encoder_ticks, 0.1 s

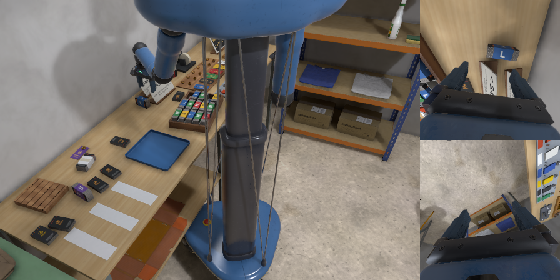R joints 20 -7 136 0 -111 33, 396 -331 252, 30 -11 -95, 78 60 18, 94. L joints 20 28 67 0 -95 -67, 572 393 122, 0 0 -100, 73 68 0, 92. Torso joints 790. Base. Camera -1069 241 1040, 77 -9 -63, -14 -99 -3
2278,1974,3595,2051,789,2429,94,2274,2368,2815,2049,962,1288,92,790,0,0,2048

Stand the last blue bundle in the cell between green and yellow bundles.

2280,1974,3594,2051,789,2428,94,2310,2406,2716,2049,1021,1289,92,790,0,0,2048
